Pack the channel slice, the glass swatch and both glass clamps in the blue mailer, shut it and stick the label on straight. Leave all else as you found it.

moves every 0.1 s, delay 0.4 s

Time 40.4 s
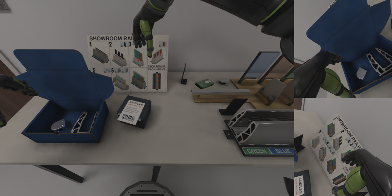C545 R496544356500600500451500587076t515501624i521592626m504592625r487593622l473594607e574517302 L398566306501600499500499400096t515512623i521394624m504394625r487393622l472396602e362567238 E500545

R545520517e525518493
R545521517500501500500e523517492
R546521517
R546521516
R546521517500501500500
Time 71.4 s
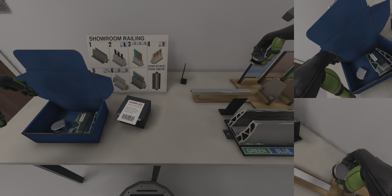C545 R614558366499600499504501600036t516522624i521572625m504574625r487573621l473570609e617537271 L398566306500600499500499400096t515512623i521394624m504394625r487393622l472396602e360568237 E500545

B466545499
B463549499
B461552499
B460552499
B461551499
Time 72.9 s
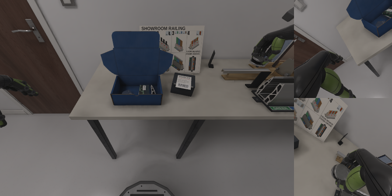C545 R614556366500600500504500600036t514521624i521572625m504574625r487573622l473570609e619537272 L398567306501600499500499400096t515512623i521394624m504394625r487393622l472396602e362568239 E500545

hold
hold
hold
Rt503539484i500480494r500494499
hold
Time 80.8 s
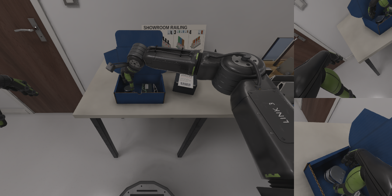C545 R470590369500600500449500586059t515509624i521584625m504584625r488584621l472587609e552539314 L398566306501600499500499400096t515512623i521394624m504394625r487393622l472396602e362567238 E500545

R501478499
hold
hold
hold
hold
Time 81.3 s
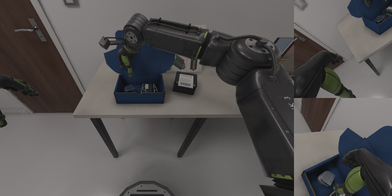C545 R470571369500600500449500586059t515509624i521584625m504584625r488584621l472587609e551531312 L398567306501600499500499400096t515512623i521394624m504394625r487393622l472396602e362567238 E500545

R515492498499503504500t500508500i500493500m500493500r500493500l500494500 L501511489500500497500t500494501i500506501m500507500r500507500l500505503
R531484498498506508500t500512500i500488500m500488500r500488500l500489500 L501524480500499494500t500489501i500512501m500512500r500512500l500509505e511548492
R543479498498508511500t500512500i500488500m500488500r500488500l500489500 L503533481501499491500t500488501i500514501m500512500r500512500l501509504e518558487
R549478498497509513500t500505500i500498500m500499500r500495500l500495500 L505537489501499489500t500487500i500512500m500512500r500512500l501510504
R551479500497510514500t501517496i500492498m500497499r500497500l500496500e550502487 L508529513500499489500t500488500i500511500m500512500r500512500l500508503
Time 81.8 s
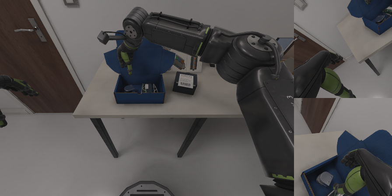C545 R472569368498600499450500587056t515511624i521582625m504583625r488583621l472585610e554531311 L399569304503600499500499400096t515511623i521396625m504395625r487395622l472397603e363572238 E500545

R551482502497510513500t500501500i500498500m500499500e546503485 L511516537500499490500t500488500i500511500m500512500r500512500l500516502
R551484506496509513500t501513497i499490498m500493499e542508484 L514505547501498491500t500487500i500511500m500512500r500512500l500514501
R551487508496509513500t499494502i500502501m500498501e537510484 L517498548501498492500t500489500i500512500m500512500r500512500l500511500
R547488510497509512500 L517493544501499492500t500490500i500505500m500511500r500510500l500503499
R541490511497508511500 L516491538501499493500t500498500i500506500m500505500r500505500l500504500
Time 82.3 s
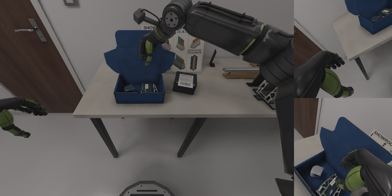C545 R497558369474597497467494594026t516529623i521568624m504572625r488571622l472573610e580532306 L402584307522598500502500400060t515491624i521417626m504416625r488415622l472414610e369591235 E500545

R536493512498507510500 L514491534502498493500t500498500m500503500r500503500e491460514
R529497513498506508500 L510492528502498494500i500502500e498483517
R523499514498506507500 L508492525501498495500t501488498i500506499m500504499e505508526
R520499515499505507500 L509492525501498495500t500496499i500503499m500501499e510519532
R523500519499506507500 L511491529501499494500t500499500i500499500m500499500e514522536
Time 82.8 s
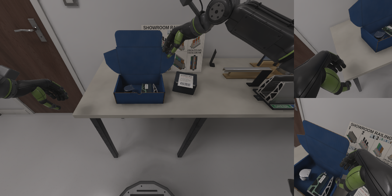C545 R520552375453588498484494599031t515524625i521570625m504570626r488571621l472573610e596537298 L411582330536593501504500400036t515480624i521428626m504429625r488428622l472426609e362569243 E500545

R526502525498507509500 L514487537501499492500t499504501i500497501m500498501
R523507524498507510500 L516484544501498492500
R517513518498507509500 L516483546501498492500
R512516511498506508500 L515483544501499491500
R506519504499505507500 L513483543501498491500
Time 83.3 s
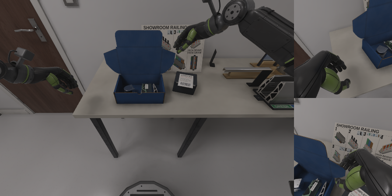C545 R532552386440580501496496600032t515524625i521570625m504570626r488571621l472573610e597542298 L417577347547588503506500400031t515476624i521430625m504430625r488429622l472427609e369577263 E500545

R502515499499504505500 L512483541501498492500
R500506498 L511484537502498493500
L510486533502498493500
L508488530501498494500
R500499499 L507489526501499495500
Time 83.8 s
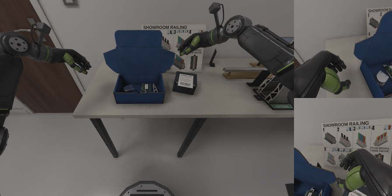C545 R537561391430571505507500600032t515524625i521570625m504570626r488571622l472573610e599549297 L426568371561579504508499400032t515477624i521429626m504429626r488429622l472427610e383577286 E500545

L506491521501499495500
L504494514
L502497505
hold
hold
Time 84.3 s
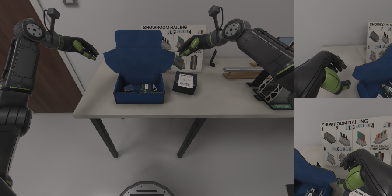C545 R537562391429571505507500600032t515524625i521570625m504570626r488571621l472573610e599549297 L431562388569572507510500400032t515477624i521429626m504429626r488429622l472427609e394571298 E500545

hold
hold
L500498499500500499500
L500497499
hold
L500498498
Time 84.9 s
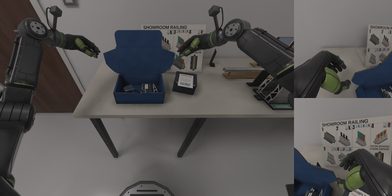C545 R537561391429571505507500600032t515524625i521570625m504570626r488571621l472573610e599549297 L431561389570571507510500401032t515477624i521429626m504429626r488429622l472427609e395571299 E500545

hold
hold
R491500499t500506500i500495500m500494500r500495500l500496500 L511500499t500495500i500507500m500506500r500505500l500504500
R483501499e494496504 L521501500
R480502499i500495500m500494500r500495500l500495500 L525502500t500495500i500508500m500506500r500505500l500505500
R480500499t500505500i500495500m500494500r500495500l500495500 L524501500t500495500i500508499m500506499r500505500l500505500
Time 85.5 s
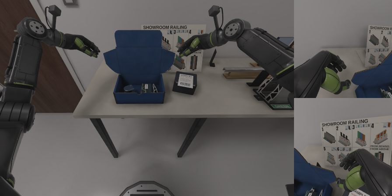C545 R537561391429571505507500600032t515524625i521570625m504570626r488571621l472573610e599549297 L431561389570571507510500401032t515477624i521429626m504429626r488429622l472427609e395570299 E500545

R482501498t500504500i500495500m500494500r500495500l500494500 L521500500t500496500i500507499m500506499r500505500l500506500
R486500499t500505500i500495500m500494500r500495500l500494500 L517500499t500496500i500507500m500505500r500505500l500506500
R492500499t500505500i500495500m500494500r500495500l500494500 L510500499t500496500i500505500m500504500r500505500l500506500
Rt500505500i500495500m500494500r500495500l500494500 Lt500496500i500505500m500504500r500505500l500506500
Rt500505500i500495500m500494500r500495500l500494500 Lt500495500i500505500m500505500r500505500l500506500
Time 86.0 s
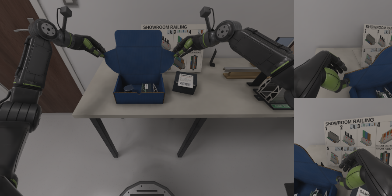C545 R527562391430571505507500600017t515531625i521563625m504562626r488564622l472566610e596547299 L442562390570571507510500401016t515470624i521440626m504438625r488436622l472433610e399572301 E500545

Rt500505500i500494500m500495499r500495500l501494500 Lt500495500m500505500r500505500l501506500
Rt500501500i500494500m500498499r500495500 Lt500495500m500505500r500505500l501505500
R500499498500501500500t500505498i500498499m500497498r500492500l500494500 L500499498501499500500t500497499i500504499m500500499r500509500l500507500
R500499496500508500500t501511496i499497498m501496498r500495499 L500499496501492500500t501491496i499507497m500501498r500504499
R499499493500515500500t502518493i499495497m501495498r500498499 L501499494500485500500t502484493i499510496m500502498r501503499
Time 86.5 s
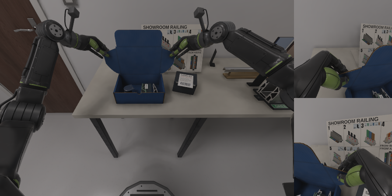C545 R525563391430571505507500600003t515537625i521556626m504553626r488556622l472557610e595547300 L446562390570571507510500401003t515464625i521447626m504445625r488444622l472443610e400573301 E500545

R499499492500518500500t502519493i499494497m501495498r501497499 L501499492500483500500t502481493i499510496m500503499r501503498e491504493
R499499492500518500500r501496498 L501498491500482500500r501503498
R498499490500517500500m500494497 L503498490500482500500t501484494
R497499488500517501500i500495498e499491499 L504498488500483500500
R496499487500518501500e496490501 L505498487500483499500t502484494i499509496
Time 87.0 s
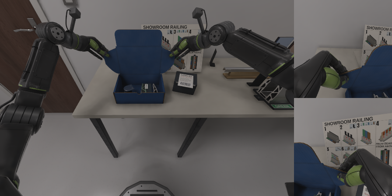C545 R525563390431571516522500598000t515538624i520552625m504552626r487553622l472550610e598544297 L446562389568571518525500403000t515462624i521450625m504447624r487447622l472451610e397575298 E500545

R495499488500517501500t502518493e493493504 L506498487500484499500
R493499487499516501500e490494506 L508498487500485500500
R491500486499515501500e487493508 L511498486500486500500
R489500486500514501500 L513499486500487500500
R488500487500513501500 L514499488500488500500
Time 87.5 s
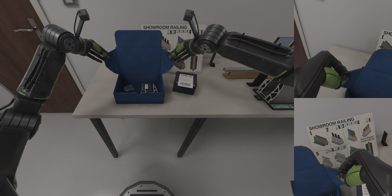C545 R524563386440571538553499585000t515538624i521551624m504552626r487554622l472550610e597539297 L447563384559571539556500417000t515462624i521450626m504447624r487446622l472451610e396578297 E500545

R487500488500511500500 L515499489501490499500i498512495m500503498r500502499
R487500490501508500500 L517499489502493499500
R485501491502506501500t501516494i500492497 L517500491502494500500
R484502492502506501500 L518500492502494500500
R484502494501506500500t499515494i500492497m500496498 L518501494502495500500t500486495i499514495m501500500
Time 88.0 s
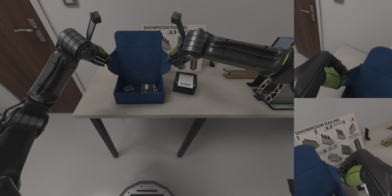C545 R520564380452570553574499568000t516540624i521553625m504552626r487551621l472550610e590536301 L451563378546571554576501435000t516461624i522447626m504448624r488449621l472451610e402579300 E500545

R484502494502505500500 L518501495502496500500
R487505492503502501500e489499505 L514504493503498500500t498487495
R491507489504499501500 L510507490504501501500t496488495m500502499
R493509487504498500500t496514494 L509509488505503501500
R493511487505497500500 L508511488505503500500
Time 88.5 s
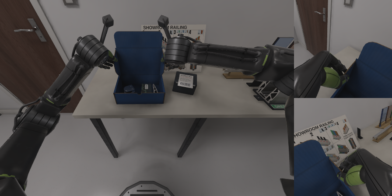C545 R514564377461568562583496556000t518540624i521556626m504551625r488549620l472550610e582536305 L457564375538567563584503447000t518461624i520443627m504449623r488450621l472451610e408580303 E500545

R494512487505497501500 L507512488505503500500
R495514486505497501500t495514494i499488496e504515501 L506514487505504500500e490512489
R496515487505497500500e505522502 L505516488505504500500t495488496e488512488
R497516488504496500500e504527502 L504517489504504500500
R499515491503497500500e505523501 L503516492503503501500
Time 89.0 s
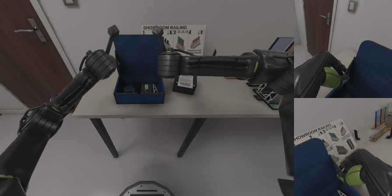C545 R512567372463560570584491553000t518540624i522559626m503552625r488549620l472550610e582538306 L458567370535560572586509450001t518461624i520442628m504449623r488450621l472451610e406586300 E500545

R501513493502497500500e505518499 L501514495502503501500
R503512495502497500500e508514497 L499513497501503501500t497486495m500500501
R503511496501498500500e507513497 L499512497501503501500
R501507498e502509499 L501509499
hold
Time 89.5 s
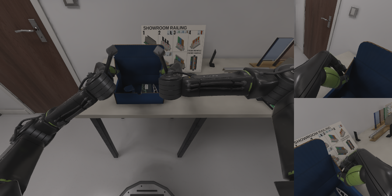C545 R513573366462552577584485552000t516540624i521558626m503552626r488549620l472550610e585549307 L458572365536551578586515451001t516463625i520443627m505450623r488450621l472451610e400591294 E500545

Lm500501499
hold
Lt499490496i500512496
L503504501t500496499i500504499
Lt500501500i500499500m500499500r500499500l500499500
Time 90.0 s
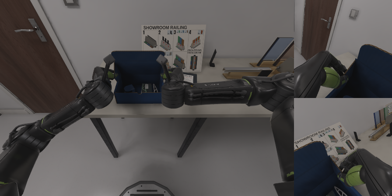C545 R514575365461549578584484553000t516539624i521556626m503551625r488549620l472550610e587552306 L456574363537549579585516450000t515462624i520444627m504449624r488450621l472451610e398592291 E500545

L503504500t499503500i499496500m500496501r500496500l500496500
Rt496516494i499489496m501497499 L503503496t499505500i499493501m500494501r500494500l500495500
L503501487t499517499i500481497m500483501r500484501l499478500
L501498477t500527500i500470495m500478501r500472501l499472500
L495493474496504504500t500521500i500471492m500475501l501474500
Ri499488496 L488487479493508507500i501487498l501485499
L478480490491510509500i501500502r500493500l501492499e473474492
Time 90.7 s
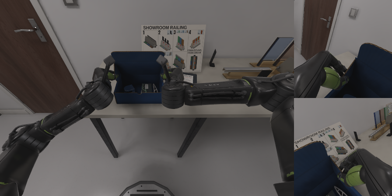C545 R514575364461549577583484553000t515539624i521556625m504551625r488549620l472550610e586552306 L457575361537550578585516450009t515467624i520439628m504445624r488445621l472446610e397593291 E500545

Ri499490496 L472475501490510510500i501506503l501496499e470469491
L474472508491510510500
L480471512491511510500
Ri499488496 L489469516490511510500
L499468520491510509500
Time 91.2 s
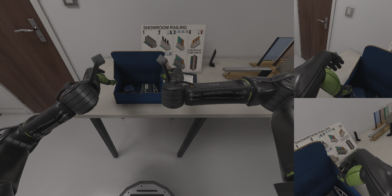C545 R514575365461549578583484553000t515538624i521556626m504551625r488549620l472550610e586552306 L450569352540562568576519438060t514490624i521414625m504417625r488418622l472415609e387584287 E500545

L507468524491510509500
Ri500490496 L512470525491510510500
L517473522491511510500
L522479518491511510500
L527485514492510510500
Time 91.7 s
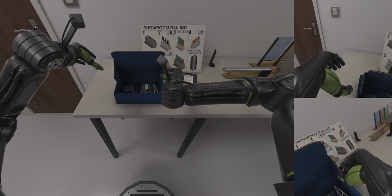C545 R514575365461549578584484553000t515538624i521556626m504551625r488549620l472550610e587552306 L444554360538580547558519420058t514490624i521416625m504417625r488416622l473414609e388568294 E500545

L531491511492510510500
L536496508491510510500
L539501505491510510500
L541503502492510510500e535481511
L540504502492510509500e534482508
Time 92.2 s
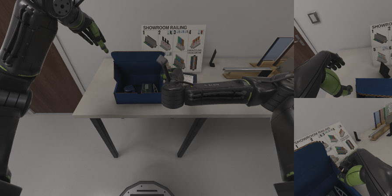C545 R514575364461549578584484553000t515538624i522556625m504551625r488549620l472550610e586552306 L455543370529593524536512408058t514490624i521416625m504417625r488416622l473414609e404553306 E500545

L537504502493509508500e533481506
L534503502493509508500e530479502
L529502501494508507500e527479500
L526502501495506506500e524481498
L522502501496505504500e520483497
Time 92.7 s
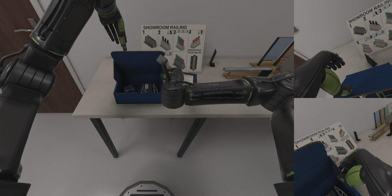C545 R514575364461549578584484553000t515538624i522556625m504551625r488549620l472550610e586552306 L476545371514599502515500401058t514490624i521416625m504417625r488416622l473414609e424542312 E500545

Rt497517494m500498500 L517501500497504503500e517487497
L509504495498502502500e507496499
L502507489e494504501
Ri498489496m500498499 L499508488e489506501
L499509489e489504500
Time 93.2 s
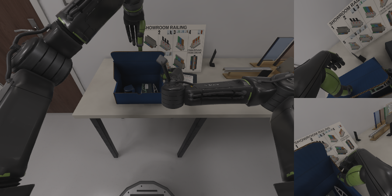C545 R514575364460549577584484553000t515538624i522556625m504551625r488549620l472550610e586552306 L490547372501600490503490401058t514490624i521416625m504417625r488416622l473414609e437532311 E500545

L499512490t500501500e488503500
L500514491500501500500e488505500
L500517492t500502500
L500518494
Rt500518493 L499518497t501502500
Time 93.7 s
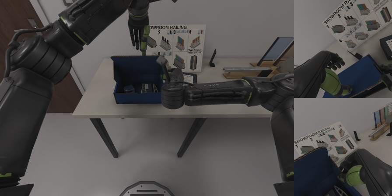C545 R514576364460550577583484553000t514538625i521555625m504551626r488549620l472550610e586552306 L492550367500599489502489401056t515488624i521416625m504417625r488416622l473414609e432533311 E500545

L499518499
L499516501
L499513501
L499508501
R500499500 L499504500
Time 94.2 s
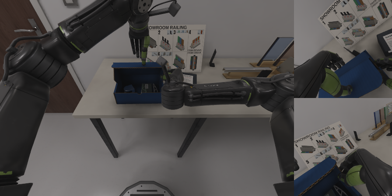C545 R514576364461550577583484553000t514538625i521555625m504551626r488549620l472550610e586552306 L492559364500599489501489401059t515491624i521416625m504417625r488416622l473414609e429537312 E500545

Lt500498500
Lt500498501
Rt500514495i500492497m500499499 Lt500497501
Rt500505499i500497499
R500499499t500499500i500501500m500501500r500501500l500501500e502508500 L499502500502500500500
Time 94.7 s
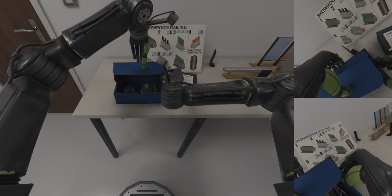C545 R514576364461550577583484553000t514538625i521555625m504551626r488549620l472550610e586552306 L492563365500599489501489401060t515492624i521416625m504417625r488416622l473414609e428539312 E500545

R500499497t500497500i500503500m500504500r500504500l500504500e502511499 L499503501501500500500
R500499495t500496499i500505500m500506500r500506500l500505500e501507499 L499504501t500497500
R500498485t500486499i500516500m500515500r500519501l500521500 L499503501501500500500
R501496475i500512500 L499503501503500500500t500494499
R509493470t500493500m500512500l501514499 L499505502503499500500
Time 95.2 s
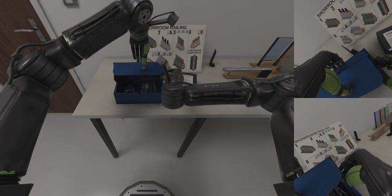C545 R514577364461550577583484553003t514535625i521556625m504551626r488549620l472550610e587555306 L492563365500599490501490401059t515491625i521416625m504417625r488416622l473414609e428540312 E500545

R520491469i500501500r500505500 L499507504502499500500t500492499
R532487476e530493479 L499509504503500500500t500491500
R539485485e540489470 L499511503504500500500t500490500
R541484491e541491464 L499512503504500500500t500490500
R541484495e540494459 L499513502504500500500t500490500
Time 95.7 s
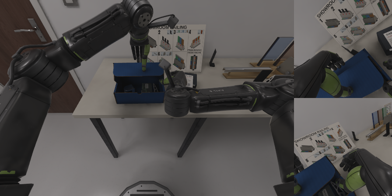C545 R518574353460551577583484554031t514523624i521570625m504568625r488568621l472571609e592555303 L492565366500600491502491400062t515494624i521416625m504417625r488416622l473414609e428541313 E500545

R539483498e534493458 L498513501503500500500t501492500
R535484499 L498514501504500500500
R530485501501500500500 L498512498507500500500t502495501
R527488502 L498513494510500500500t502496501
R523488501 L498512493512500500500
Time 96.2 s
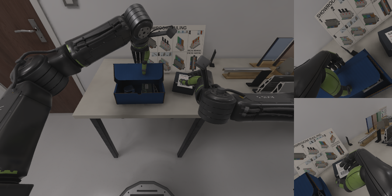C545 R539566347460551576583484554031t514524624i521570625m504570625r488570621l473571609e613551283 L492570367500600497501497400056t514488624i521416625m504417625r488416622l473414609e425545313 E500545

R519490500 L499513492512500500500t501497500
R510494500 L499513493510500500500e491505498
L499512493507500500500t501498500m499500500e495506499
L499511494504500500500e496506499
Re500497500 L499510495e497505499
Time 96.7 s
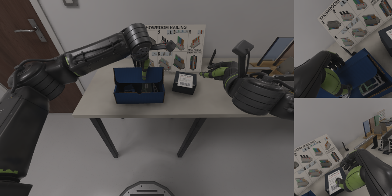C545 R555559348460550577583484554031t514524624i521570625m504570625r488570621l473571609e622551266 L492576365500599513501513401056t515488625i521416625m504417625r488416622l473414609e419550312 E500545

L499509496i500502501
L499508496498499500500t501497499m500501500r500503500l500504500
Lt500492499i500506500m501503500r500504500l500505500
Li500505500
R499499500 L498503500t500491500
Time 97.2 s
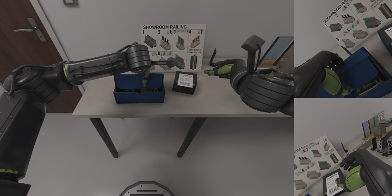C545 R557558348460550577583484553031t514524624i521570625m504570625r488570621l473572609e623550265 L492581362500597523501523403061t515490625i521415625m504414625r488416622l473414609e417552312 E500545

Li500504500m500503500r500501500
hold
hold
R498499500
R497500500
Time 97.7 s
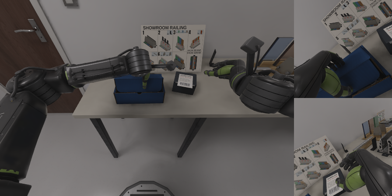C545 R557559348460550577583484553031t514524624i521570625m504570625r488570621l473572609e623550265 L492582361499598522502522403062t515492624i521415626m504414625r488419622l473419609e417552312 E500545

hold
hold
hold
L499504499t500496500i500502500m500501500
L500506498t500501500i500501500m500501500r500501500
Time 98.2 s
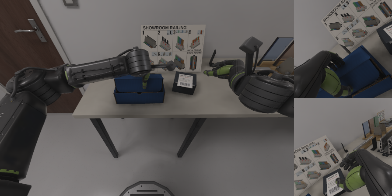C545 R556559348460550577583484553031t514524624i521570625m504570625r488570621l473572609e622550266 L492582361499598522502522403062t515491624i521415625m504414625r488419622l473419609e417552312 E500545

L501507498498499500500i500499500m500499500r500499500l500499500
L501505498497499500500
L501502498491499499500
L500499499484500499500
L499497499481500499500
L499497498481500499500
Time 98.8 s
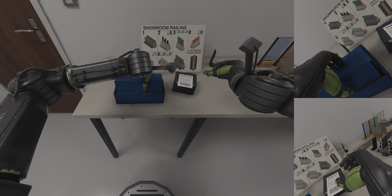C545 R556559348460550577583484554031t514524624i521570625m504570625r488570621l473571609e622550266 L492584361499598521503521402066t515494624i521414625m504413625r488418622l473418609e418553312 E500545

L499499497481500499500
L499501496482500499500m500503500
L500504495489500500500m500504500
R499498499 L500507494496500500500i500502500
L499508493m500503500
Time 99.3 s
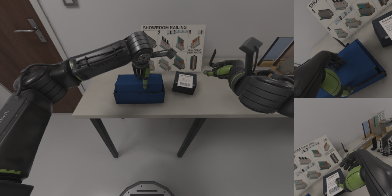C545 R556559348460550577583484553031t514524624i521570625m504570625r488570621l473572609e622550266 L492583359500599489503489401066t515493624i521413625m504410625r488418622l473418609e423551313 E500545

L499508493i500504500m500501500
L499509494
L499508495m500499500
L499506495i500503501
L499504495
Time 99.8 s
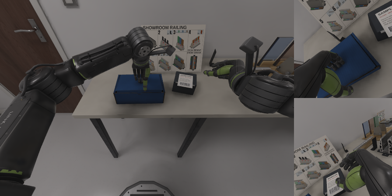C545 R556559348460550577583484554031t514524624i521570625m504570625r488570621l473571609e622550266 L493586356501598480503480402064t515493624i521412625m504415625r488418622l473418609e423553313 E500545

hold
L499503498
Li500504500
hold
R498499499500500499500
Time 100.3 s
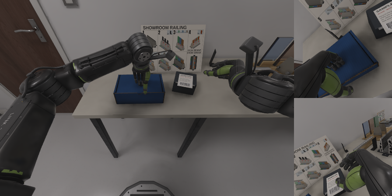C545 R556559348460550577583484553031t514524624i521570625m504570625r488570621l473571609e622550266 L493588354501598481503481402064t515493624i521413626m504414625r488418622l473418609e422554313 E500545

R496500500500500495500 Li501504500
R493502500500499490500
R491504501500499486500
R490505502500499484500 Li500504500
R489505502500499483500
R489505502500499483500
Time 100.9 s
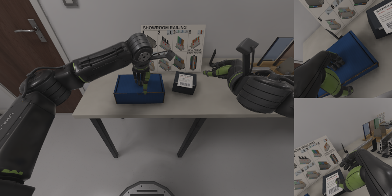C545 R555560348463553576581478554031t514524624i521570625m504570625r488570621l473572609e621550268 L493588355501598481503481402063t515493624i522414626m504414625r488418622l473418609e422554313 E500545

R488505502500499483500
R488505502500498484500
R489506502500498484500e489495515
R489506502500499483500
R489505502500499483500 Li500503500
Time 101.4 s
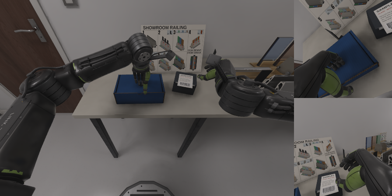C545 R550564350480562576569454556031t514524624i521570625m504570625r488570621l473572609e616549279 L493588355501598481503481402063t515493624i522415625m504414625r488418622l473418609e423554313 E500545

R489505502500499483500
R489506501500499483500
R489506501500498484500 Li499502500
R490506502500498485500e486494512
R491505502500499486500 Le500499500
